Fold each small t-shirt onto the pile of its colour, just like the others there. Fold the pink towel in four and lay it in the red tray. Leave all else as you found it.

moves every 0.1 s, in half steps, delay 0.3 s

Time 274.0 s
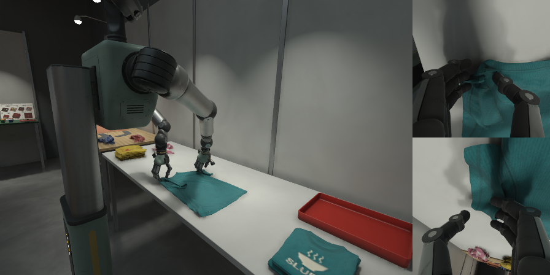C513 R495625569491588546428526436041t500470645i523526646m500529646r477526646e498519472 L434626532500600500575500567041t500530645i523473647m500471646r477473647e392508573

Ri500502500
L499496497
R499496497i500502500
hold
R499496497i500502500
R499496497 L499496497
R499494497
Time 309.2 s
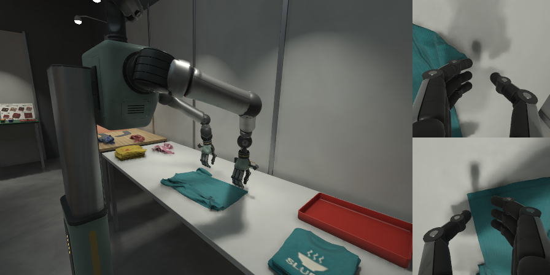C513 R549621498500600500426500433032t500474645i523524646m500524646r477524646e536511434 L506621573512599509576485563030t500525645i523477646m500477646r477477647e436507554

R498516496500496500500 L486518489495512508500
R498516496500496500500 L485516486494510506500
R495514497 L481514486496510507500
R497514498 L479512485495508508500
R499512497501498498500 L481510486496504507500
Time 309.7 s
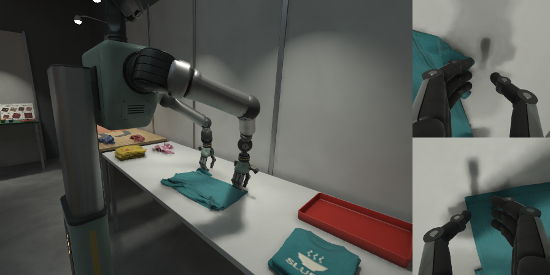C513 R549626497499600500428499430032t500474645i523524646m500524646r477524646e535514435 L503626570506600503583494555030t500525645i523477646m500477646r477477647e439511549

R499510497 L481508488497500505500
R497506498500500500500 L485504490498500503500
R496502500
hold
R498498499
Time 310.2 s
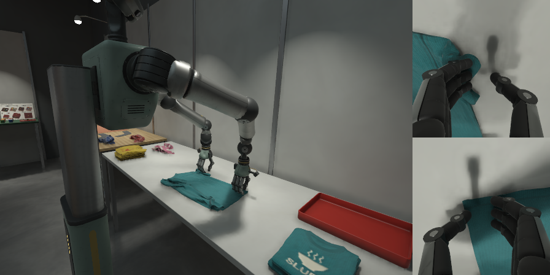C513 R549629497500600500429500430032t500474645i523524646m500524646r477524646e534515436 L500629567501600500585500553030t500525645i523477646m500477646r477477647e441512548

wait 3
L495498497
R497496498
L495496497
hold
hold
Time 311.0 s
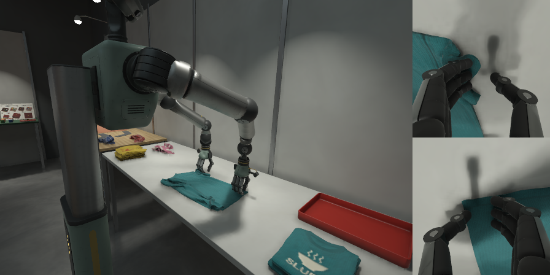C513 R549629497500600500429500430032t500474645i523524646m500524646r477524646e534516436 L499629567500600500585500553030t500525645i523477646m500477646r477477647e440512548

hold
R497500498 L497500498
R497502498 L497502498
R498504499 L497504498
R498504499 L497504498
R497504498 L497504498
R497504498 L497504498
